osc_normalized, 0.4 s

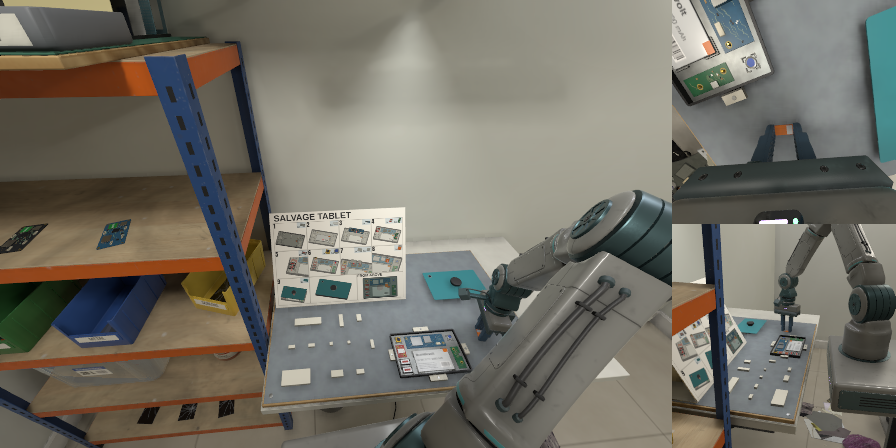R 348 -343 26, 0 0 -100, 94 -33 0, 25. Base. Camera 9 137 731, 79 -12 -61, -16 -99 0

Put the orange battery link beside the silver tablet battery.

[-0.026, 0.190, 0.187, 0.002, -0.001, 0.084, 0.61, 0.000, 0.000, 0.000]
